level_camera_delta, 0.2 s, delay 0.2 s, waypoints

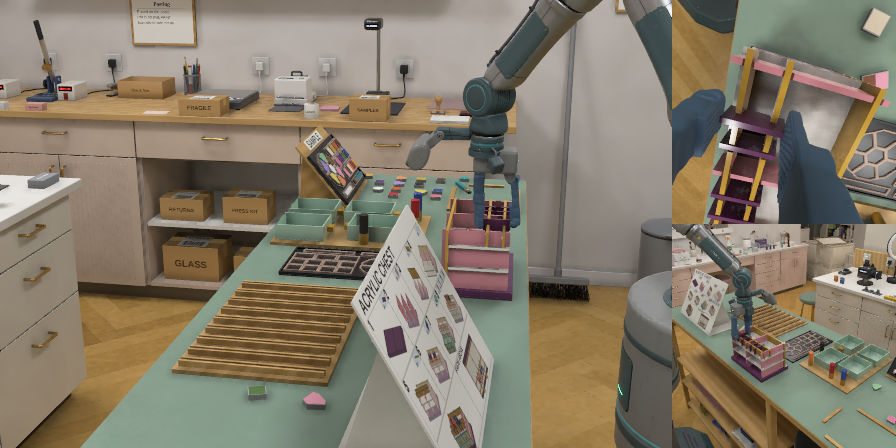R 288 519 1658, 0 100 0, -98 0 21, 51. Base. Camera 1522, 0 30 95, 100 1 0

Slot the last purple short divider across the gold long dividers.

R500505500502498500491 B500500500
